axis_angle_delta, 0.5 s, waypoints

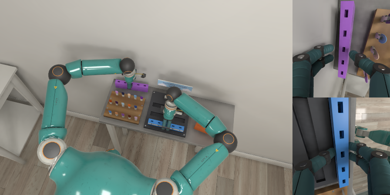R 428 -146 45, -26 -3 -96, -96 -11 27, 20, tips 0 -19 145, 12 18 146, -12 18 146. L 589 114 87, 24 4 -97, -95 -17 -25, 30, tips 0 24 146, 12 -23 147, -12 -23 147. Base. Camera -31 -174 1198, 44 14 -89, 34 -94 2

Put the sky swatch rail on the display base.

right position: 0.0 0.0 -0.6; gripper: 0.5; thumb: 0.0 1.3 -0.5; index: 0.0 -1.0 -0.3; middle: 0.0 -1.0 -0.3
left position: 0.0 0.0 0.0; rotation: 0.13 -0.16 -0.98 0.4; gripper: 3.0; thumb: 0.0 0.0 0.0; index: 0.0 0.0 0.0; middle: 0.0 0.0 0.0
base: 0.0 0.0 0.0
